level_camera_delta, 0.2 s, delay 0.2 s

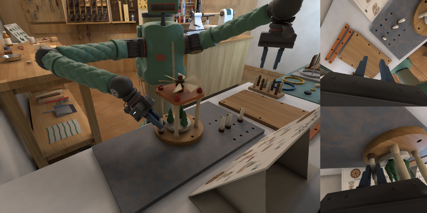R -4 404 560, 71 66 -25, 33 0 94, 16. L 428 216 689, 0 100 0, -90 0 44, 35. Camera 1287, -1 50 87, 100 2 0

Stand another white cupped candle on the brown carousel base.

R497498501500500500516 L497503499499501501500
